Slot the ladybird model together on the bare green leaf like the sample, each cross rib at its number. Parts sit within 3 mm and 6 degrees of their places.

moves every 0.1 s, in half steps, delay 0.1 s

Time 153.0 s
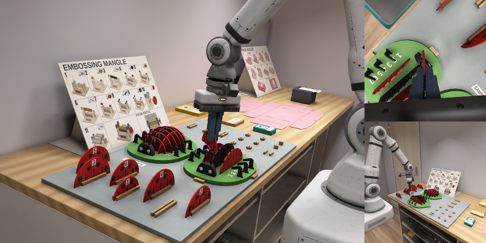C516 R532577497500600499408499461002e583448463

R568508609503448499500
R565512606503448499500
R560514595503454499500
R552518584501460498500
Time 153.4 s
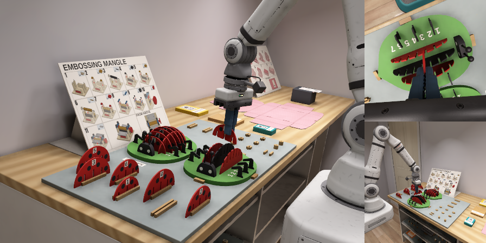C516 R545578518500600499428499431002e586449471

R540524564501468498500
R529528547500474500500
R515526527502482501500
R506522513
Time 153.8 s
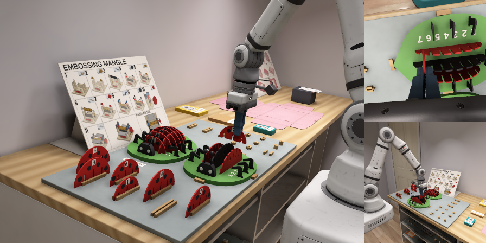C516 R553583530500600498445499417002e586452481

hold
hold
R500500500500498500500
hold
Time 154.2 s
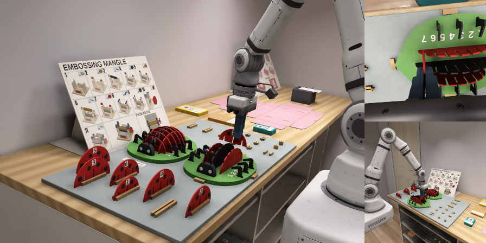C516 R553585531500600499446500416002e585453483

R500500500500500500500
R501500498
R501504498500502500500
R501508498
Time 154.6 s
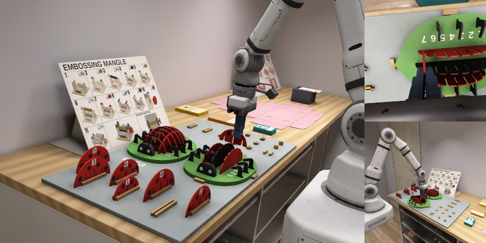C516 R553585531500600499447500415002e585453483

R501512498498502499500
R501512498
R500510500
R500510500
